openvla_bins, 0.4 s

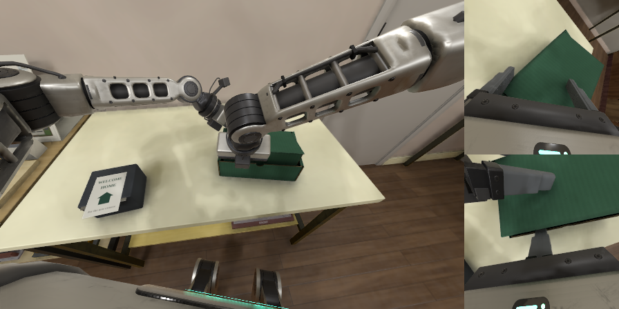R 28 16 435, 3 33 94, 100 6 -6, 0. L 35 -79 514, 72 41 56, 41 40 -82, 105. Base. Head 8 49. Camera 436, 0 -66 -75

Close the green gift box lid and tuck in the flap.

126 143 102 128 128 128 0 128 130 130 146 127 131 244 128 128 128 128 128
